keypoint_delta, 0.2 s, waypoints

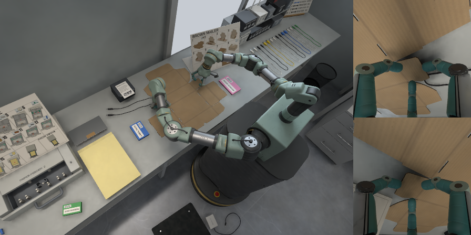R 302 1160 933, -14 99 -10, -78 -17 -61, 45, tips 0 -32 134, 25 14 132, -25 14 132. L 36 1159 724, 13 99 11, -77 17 -61, 44, tips 0 31 133, 26 -15 132, -26 -15 132. Base. Camera 1190, 11 87 48, 99 -12 0

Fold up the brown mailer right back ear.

R489477491497500497504501502t500507497i500500500m500500500 L511478509504498503498499498t500496499i500500500m500500500 B500500500
